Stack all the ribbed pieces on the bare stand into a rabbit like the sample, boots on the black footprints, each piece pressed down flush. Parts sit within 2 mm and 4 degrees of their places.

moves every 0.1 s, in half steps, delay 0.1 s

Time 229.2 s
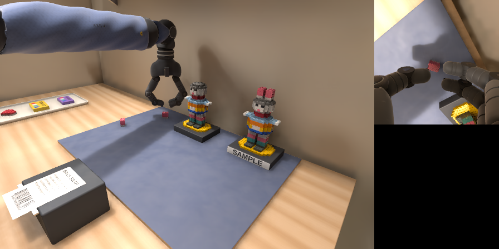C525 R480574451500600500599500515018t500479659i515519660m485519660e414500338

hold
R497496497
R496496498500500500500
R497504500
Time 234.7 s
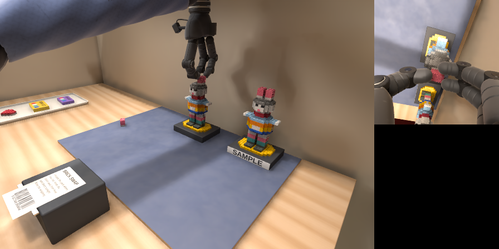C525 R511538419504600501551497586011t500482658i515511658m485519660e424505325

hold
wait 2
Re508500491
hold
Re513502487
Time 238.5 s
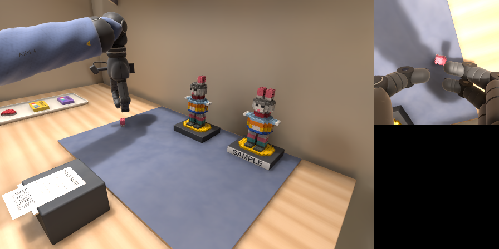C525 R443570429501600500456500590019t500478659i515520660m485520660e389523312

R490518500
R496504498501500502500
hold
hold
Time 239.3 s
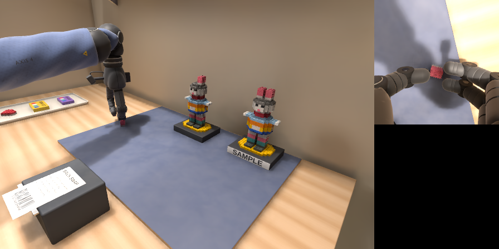C525 R442577430500600500456500590019t500478659i515520660m485520660e389524311

R499510498
hold
hold
hold
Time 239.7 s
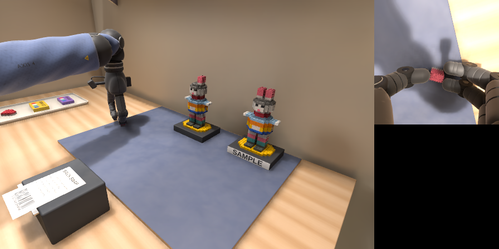C525 R442580429500600500456500590019t500478659i515520660m485520660e390524310

Rt500505500i500496500m500496500
Rm500495500
Rt500505500i500496500m500495500
Rt500499500i500499501m500499500
Rt500501498i500500499m500498498
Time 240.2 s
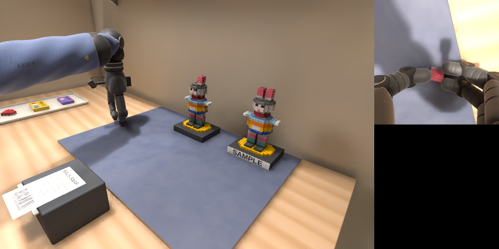C525 R442580429500600500456500590013t500481659i515516660m485518661e390524310

Rt500503497i500499499m500496497
R497496500t500505497i500497498
R497490500i500498499m500495498
R498480501i500498499
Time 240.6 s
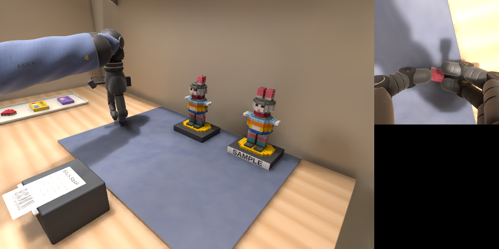C525 R442579429500600500456500590012t500481658i515514658m485519660e389524310

R504468499m500494498
R514460499499504498500i500499500m500493497
R536454496499514498500
R557448494502526499500
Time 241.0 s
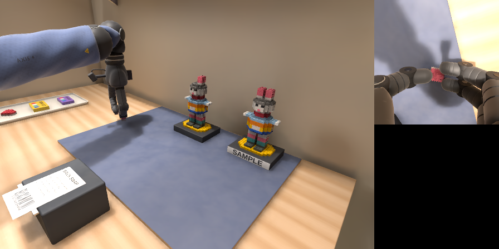C525 R446571429501600500460500592012t500482658i515513658m485519661e391523312

R566450492502532499500
R569450492500534497500
R566448492499534498500
R566448492499534498500
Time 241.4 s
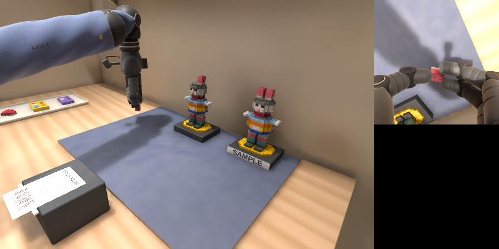C525 R461561427501600500483500599012t500482658i515513658m485519661e398520315

R567448494500534497500
R566450492500534497500
R569448492500534497500
R567450494500532497500
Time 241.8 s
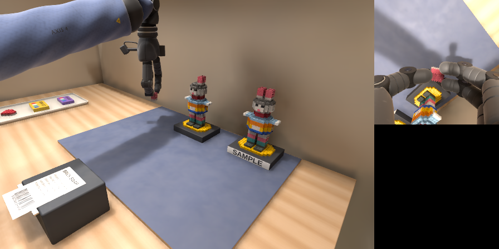C525 R476551426502600501508499600012t500482658i515513658m485519661e407516318

R567450494500532497500
R566450492502534499500
R559446493503536497500
R552444494502534496500
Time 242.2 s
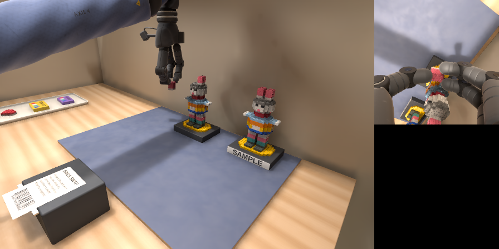C525 R490541425503600501533498594012t500482658i515513658m485519661e416511321

R547458495500528497500
R547474495500520497500
R545488494502512499500
R543494496502506499500
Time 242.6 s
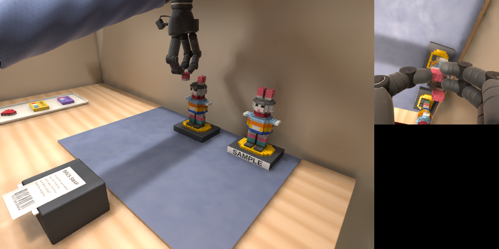C525 R501535424504600501548497588012t500482658i515513658m485519661e424507322

R533496496500504497500
R520498496
R509496498
hold
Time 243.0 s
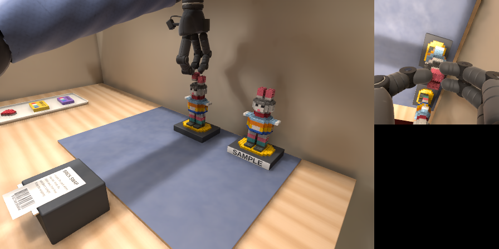C525 R507535423505600501549497587012t500482658i515513658m485519661e427506322

Rt500504499i500499500m500492496
hold
R497498500502502499500
R496500498503504500500
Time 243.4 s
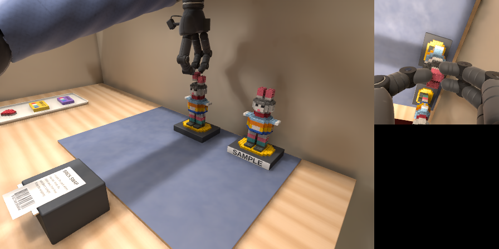C525 R507535423505600502550496587011t500481659i515512658m485518661e427506322

R496502498503506500500
R496504501
R497508500502502499500
R496506498
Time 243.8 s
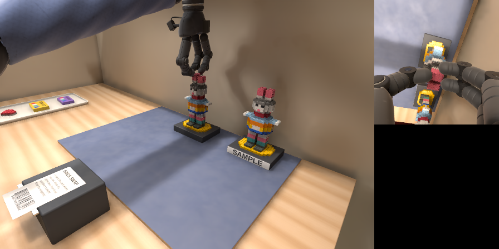C525 R507536423505600503552495585011t500481659i515512658m485518660e426506322

R496504498
R497506500
R497508500
R496506498
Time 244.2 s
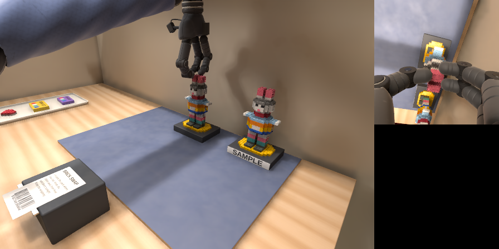C525 R507537423505600503552494585011t500481659i515512658m485518660e425507321

hold
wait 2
R497500500t500506497
R497496500
R497494500
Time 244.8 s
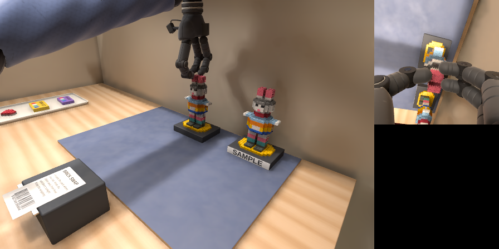C525 R506537423506600503552494585012t500481659i515512658m485518660e425507321

R497494500
R497494500
hold
hold
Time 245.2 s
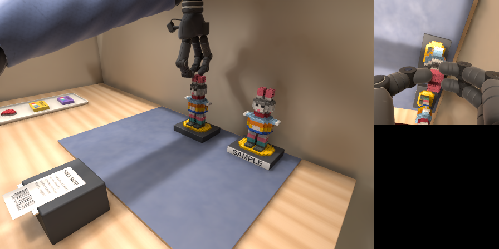C525 R507537423505600503552494585011t500481659i515512658m485519660e425507321

R497496500
R497494500
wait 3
R497494500
hold
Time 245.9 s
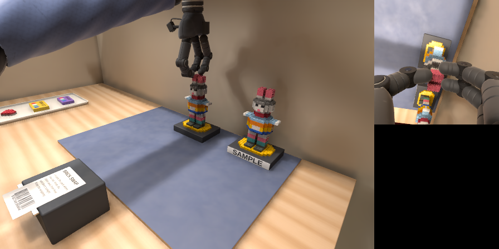C525 R507537423505600503552494585011t500482659i515512658m485519660e426507321

R497492500
R497490500
hold
hold
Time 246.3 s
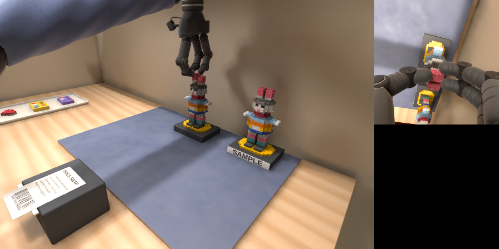C525 R507535423505600503552494585011t500482659i515512658m485519660e426507321

hold
R496496501500504500500
R497494503500506500500
hold
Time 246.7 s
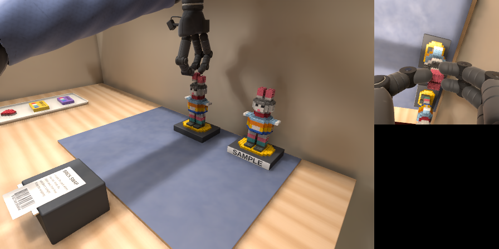C525 R506535423505600503554495584011t500482659i515512658m485519660e426506322

hold
hold
R497500500502500499500
R497504500
R496504498
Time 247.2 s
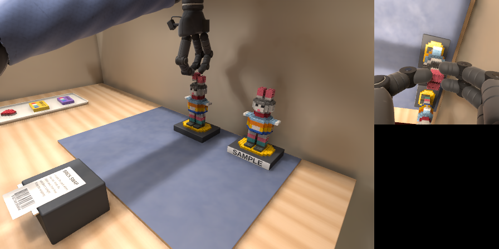C525 R507536424506600504555494584011t500482659i515512658m485519660e426507321

R494502499
R497500500
R497500500
R497502500
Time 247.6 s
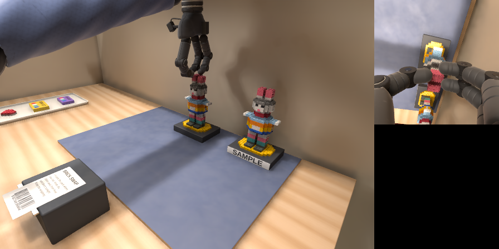C525 R506537423506600504555494584011t500482659i515512658m485519660e425507321

R497504500
R497506500
R496508498
hold
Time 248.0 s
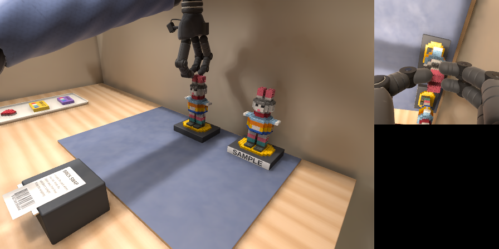C525 R506537423506600504555494584011t500482659i515512658m485519660e425507321

R497506500
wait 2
R497502500t500504498m500494498
R497496500t500501500m500498500
R497488500t500499500i500501500m500501500
R497480500t500498500i500502500m500502500
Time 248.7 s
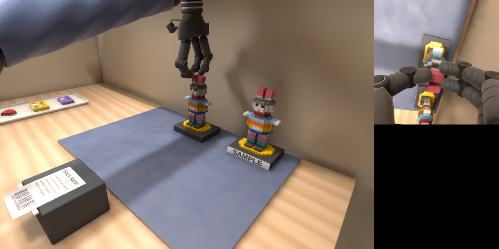C525 R506537423506600504555494584011t500482659i515512658m485519660e425507321

R497482500t500496500i500504500m500504500
R494490499t500494500i500509501m500507500
R486496501t500486501i500517501m500514500
R475498505t500484505i500521510m500516510
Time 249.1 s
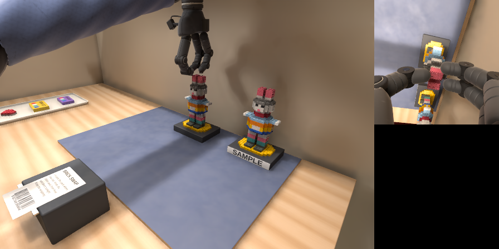C525 R506535423506600504555494584023t500476659i515519659m485525660e425507321

R458498509t500484509i500516509m500512508
R442500512i500511507m500508506
R436520514
R432542509
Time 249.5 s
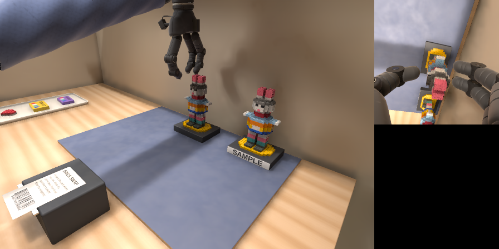C525 R497536426506600504555494584058t500458667i515538668m485540669e420510320

R421540495t500499500
R409524481t500500499e461534462
R400516473
R402516472
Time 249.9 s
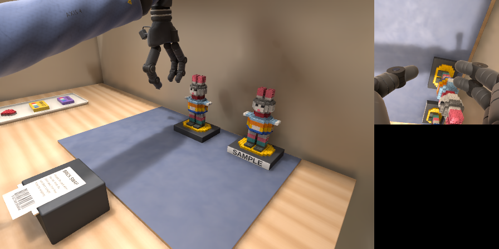C525 R480543424506600504555493584060t500458668i515540669m485541669e412518311

R406520474
R411524477
R439530486
R469532494
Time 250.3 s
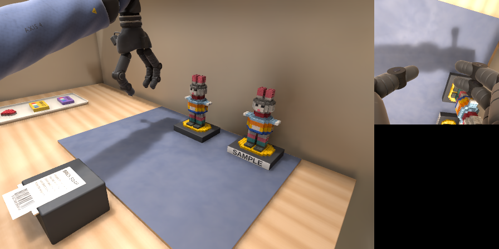C525 R461548418506600504555493584059t500458667i515540669m485541669e404524302

R489520499
hold
hold
hold
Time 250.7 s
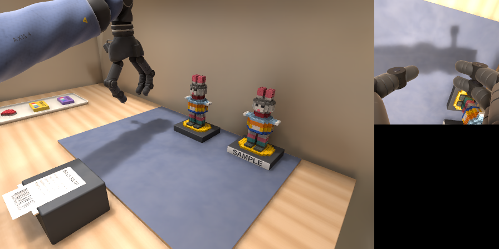C525 R459552418506600504555494584059t500458667i515540669m485541669e402524302

hold
hold
hold
hold
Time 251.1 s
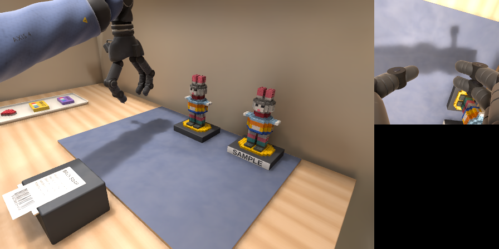C525 R459552418506600504555494584059t500458667i515540669m485541669e402525302

hold
hold
hold
hold
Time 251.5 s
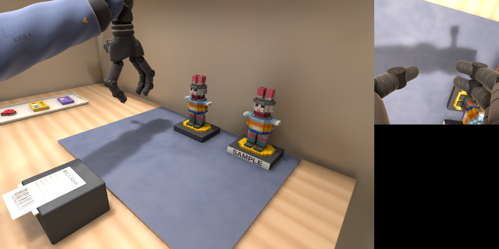C525 R459552418505600504555494584059t500458667i515540669m485541669e402524302

done
